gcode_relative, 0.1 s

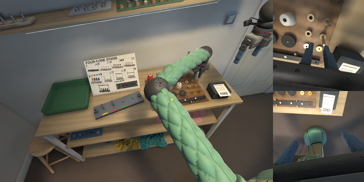R 580 -214 424, 0 0 -100, 0 -100 0, 110. L 800 -190 127, -1 1 -100, -28 -96 -1, 26. Base. Camera 271 464 855, 64 -19 -75, -40 -91 -11

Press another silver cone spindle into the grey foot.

T1 G91 G1 X0.1 Y0.3 Z0.0
T2 G91 G1 X-1.0 Y-3.5 Z-0.7
